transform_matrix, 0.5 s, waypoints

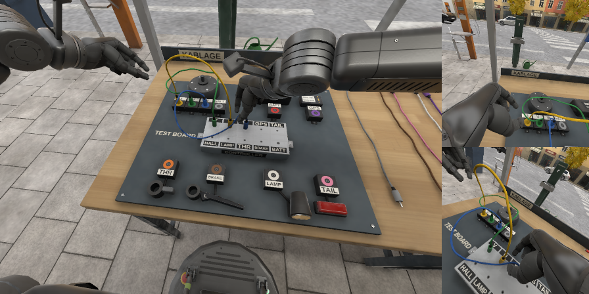R 487 12 94, -7 25 -97, 96 26 0, 10, tips 15 29 124, 15 64 126, 6 44 75, -10 40 68, -22 39 59. L 540 270 167, 22 -63 -74, -94 -33 0, 10, tips 15 -29 124, 15 -65 126, 6 -43 74, -10 -40 66, -21 -39 59. Base. Camera 150 12 417, 56 9 -82, 12 -99 -2
right matrix: -0.256 0.964 -0.066 0.487 0.932 0.264 0.248 0.012 0.257 0.002 -0.966 0.094; gripper: 0.010; thumb: 0.015 0.029 0.124; index: 0.015 0.064 0.126; middle: 0.006 0.044 0.075; ring: -0.010 0.040 0.068; little: -0.022 0.039 0.059
left matrix: 0.249 -0.943 0.223 0.540 -0.702 -0.334 -0.629 0.270 0.668 0.000 -0.745 0.167; gripper: 0.010; thumb: 0.015 -0.029 0.124; index: 0.015 -0.065 0.126; middle: 0.006 -0.043 0.074; ring: -0.010 -0.040 0.066; little: -0.021 -0.039 0.059
base: 0.000 0.000 0.000

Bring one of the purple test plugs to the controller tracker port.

right matrix: -0.188 0.981 -0.058 0.487 0.940 0.196 0.278 -0.056 0.284 -0.002 -0.959 0.185; middle: 0.006 0.044 0.074; ring: -0.010 0.040 0.066; little: -0.021 0.040 0.059
left matrix: 0.179 -0.977 0.115 0.512 -0.827 -0.213 -0.520 0.236 0.533 -0.002 -0.846 0.229; thumb: 0.015 -0.029 0.125; ring: -0.010 -0.040 0.065
